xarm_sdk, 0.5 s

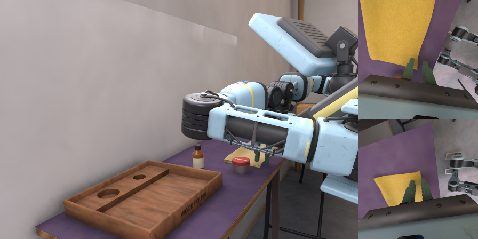R 420 -184 23, 8 0 -100, -99 -8 -8, 16. L 394 20 22, 8 1 -100, -99 -8 -8, 22. Base. Camera 51 849 327, 63 -76 -18, -77 -63 -6
right.set_servo_cartesian([419.5, -183.9, 23.1, -175.4, -0.3, -85.2])
right.set_gripper_position(123)
left.set_servo_cartesian([394.1, 20.0, 22.4, -175.6, 0.4, -85.3])
left.set_gripper_position(167)
base.move(0.0, 0.0, 0.0)

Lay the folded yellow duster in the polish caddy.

right.set_servo_cartesian([459.2, -181.9, 52.1, -181.3, -0.4, -85.2])
right.set_gripper_position(208)
left.set_servo_cartesian([436.0, 23.4, 51.9, -181.8, 0.6, -85.0])
left.set_gripper_position(205)
base.move(-0.1, 0.0, 0.0)
